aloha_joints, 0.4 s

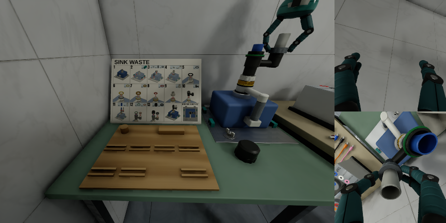R joints 66 100 -44 68 99 -98 -32, 421 -632 295, 0 -1 -100, 93 36 0, 45, tips 0 -32 145, 12 30 146, -12 31 146. L joints 164 -17 43 59 98 103 -166, 357 34 901, 91 40 -10, 0 -23 -97, 126, tips 0 75 145, 12 -74 147, -12 -74 147. Torso joints 449. Base. Head -27 29. Camera 186 -41 284, 78 -40 -48, -46 -89 0
[2.856, -0.305, 0.751, 1.033, 1.711, 1.806, -2.903, 1.00, 0.000, 0.075, 0.145, 0.012, -0.074, 0.147, -0.012, -0.074, 0.147, 1.151, 1.753, -0.767, 1.178, 1.735, -1.702, -0.567, 0.36, 0.000, -0.032, 0.145, 0.012, 0.030, 0.146, -0.012, 0.031, 0.146, 0.449, 0.000, 0.000, 0.000, -0.474, 0.498]

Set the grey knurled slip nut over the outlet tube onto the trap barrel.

[2.857, -0.305, 0.751, 1.030, 1.712, 1.806, -2.901, 1.00, 0.000, 0.075, 0.145, 0.012, -0.074, 0.147, -0.012, -0.074, 0.147, 1.156, 1.755, -0.781, 1.180, 1.740, -1.691, 0.361, 0.24, 0.000, -0.018, 0.141, 0.012, 0.020, 0.145, -0.012, 0.020, 0.144, 0.449, 0.000, 0.000, 0.000, -0.474, 0.498]
